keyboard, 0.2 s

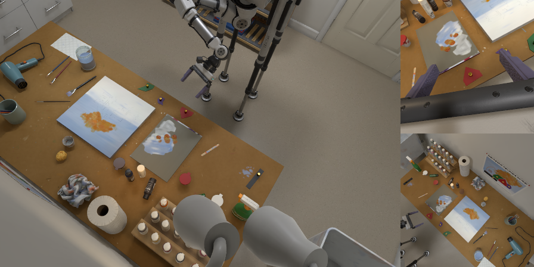R 52 1114 821, -62 61 -49, -61 1 79, 110. Base. Camera 2065, 8 89 45, 100 -9 0

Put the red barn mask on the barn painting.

> a3 f37 s8 k1 e5 j1
